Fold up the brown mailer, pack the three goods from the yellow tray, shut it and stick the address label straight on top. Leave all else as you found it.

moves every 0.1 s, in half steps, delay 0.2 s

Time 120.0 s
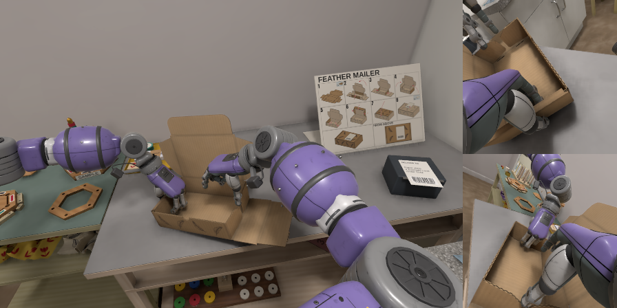C535 R485609364486599508413484547056t515498625i515595626m506544574r490541567e539570281 L445635377486599506408485535007t515467624i522446623m506444624r490456556e365569356

R470492511488488479500t500506501i500493501m500500499r500500499e470466552 L502510499508500522500
R479496506492492486500t500502500i500499500m501500500 L500508500
R493498503t500504500i500495500m500500499
Rt501512500i501487500m500500497r500500497 L497508500
Rt500501500i500498500m499500500r500499500
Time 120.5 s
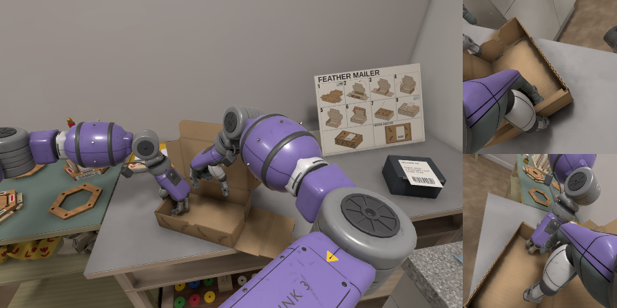C535 R479607366503600498408504540048t515503625i515590626m507544574r490541566e532563294 L446635377470595512411468534007t515467624i522445624m506444624r490457557e373565358

R500512500t500495499i500507499m500500501r500500501
R503552500m500500502r500500502
R503594500
R504614499
R504610499e492548493
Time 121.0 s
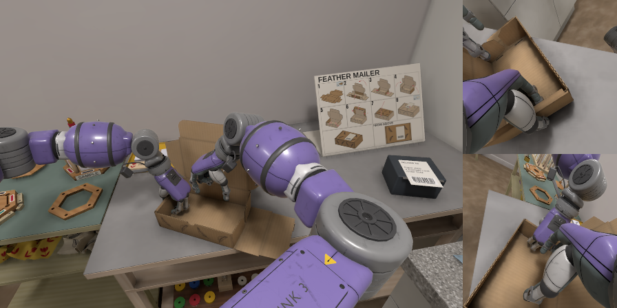C535 R479614366503600498408504540049t515503624i515591625m506544574r490540566e532565294 L446635377471595512411468534007t515467624i522445624m506444624r490457557e372565358

R509580498
R510554497
R512536496
R512530496
R510524497
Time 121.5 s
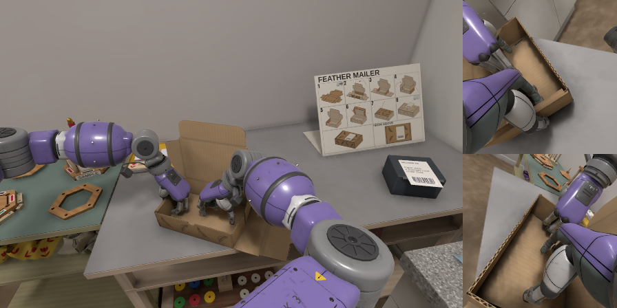C535 R481635365503600498408503540050t515502624i515592625m506544574r490540566e530576292 L446635377471595512411468534007t515467624i522446624m506444624r490457557e372565358

Ri499498501
hold
Ri499496501
Ri499496501 Lt500495499i501499500
Ri499495501 Lt500499500i500499500
L499506498t500501500m500499500
